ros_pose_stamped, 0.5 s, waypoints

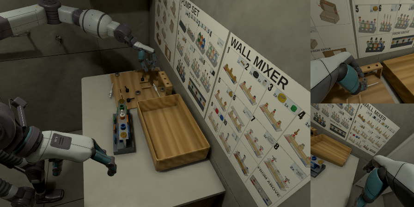R 612 -354 1211, 1 0 -100, 100 0 1, 119, tips 21 -14 152, 30 130 154, 6 130 154. L 858 352 1054, 11 -45 -89, -98 -18 -3, 6, tips 22 -39 153, 23 -77 155, 9 -54 93. Camera 765 -637 1711, 10 72 -69, 99 -11 2
right_pose: {position: {x: 0.6124, y: -0.3540, z: 1.2106}, orientation: {x: 0.707, y: 0.707, z: 0.003, w: 0.002}}
right_gripper: {position: 0.1190}
right_thumb: {thumb_x: 0.0213, thumb_y: -0.0137, thumb_z: 0.1519}
right_index: {index_x: 0.0299, index_y: 0.1297, index_z: 0.1536}
right_middle: {middle_x: 0.0058, middle_y: 0.1303, middle_z: 0.1545}
left_pose: {position: {x: 0.8584, y: 0.3525, z: 1.0543}, orientation: {x: 0.743, y: -0.626, z: 0.191, w: 0.139}}
left_gripper: {position: 0.0059}
left_thumb: {thumb_x: 0.0215, thumb_y: -0.0393, thumb_z: 0.1532}
left_index: {index_x: 0.0235, index_y: -0.0772, index_z: 0.1547}
left_middle: {middle_x: 0.0088, middle_y: -0.0541, middle_z: 0.0931}

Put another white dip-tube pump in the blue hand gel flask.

right_pose: {position: {x: 0.6127, y: -0.3539, z: 1.2101}, orientation: {x: 0.707, y: 0.708, z: 0.003, w: 0.001}}
right_thumb: {thumb_x: 0.0212, thumb_y: -0.0135, thumb_z: 0.1519}
right_index: {index_x: 0.0300, index_y: 0.1295, index_z: 0.1536}
right_middle: {middle_x: 0.0057, middle_y: 0.1302, middle_z: 0.1545}
left_pose: {position: {x: 0.8871, y: 0.4115, z: 1.0077}, orientation: {x: 0.749, y: -0.567, z: 0.255, w: 0.230}}
left_gripper: {position: 0.0062}
left_thumb: {thumb_x: 0.0216, thumb_y: -0.0391, thumb_z: 0.1532}
left_index: {index_x: 0.0232, index_y: -0.0773, index_z: 0.1547}
left_middle: {middle_x: 0.0088, middle_y: -0.0541, middle_z: 0.0935}
